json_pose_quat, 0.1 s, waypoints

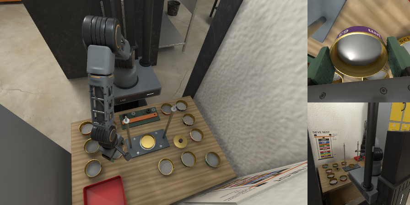R 454 -144 97, 8 8 -99, 71 -70 0, 80. Base. Camera 689 -90 807, -52 25 -82, 33 94 8
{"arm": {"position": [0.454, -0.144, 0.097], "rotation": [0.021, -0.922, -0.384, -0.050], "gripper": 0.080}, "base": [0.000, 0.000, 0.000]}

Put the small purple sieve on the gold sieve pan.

{"arm": {"position": [0.408, -0.125, 0.096], "rotation": [0.019, -0.945, -0.322, -0.054], "gripper": 0.071}, "base": [0.000, 0.000, 0.001]}
